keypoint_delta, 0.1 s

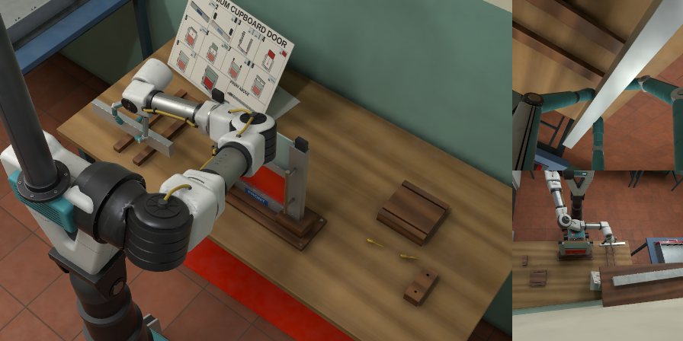R -353 1461 1292, -33 91 27, -62 1 -78, 41, tips 0 -9 200, 31 17 199, -30 18 199. Base. Camera 1569, 0 79 61, 100 0 0

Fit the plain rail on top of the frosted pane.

R519427490497500495503500502t500523491i500482498m498482498 B500500500
